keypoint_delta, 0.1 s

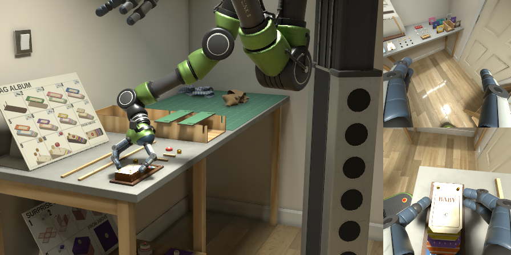R -194 507 1554, -27 75 -61, -95 -11 29, 60, tips 0 -40 138, 12 38 139, -12 38 139. L -141 24 1008, -73 57 -38, -47 -1 88, 126, tips 0 75 145, 12 -74 147, -12 -74 147. Base. Camera 547, 0 24 97, 100 0 0

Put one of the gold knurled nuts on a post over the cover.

R500498500503501498495500501t500500500i500500500m500500500 L500500500 B500500500
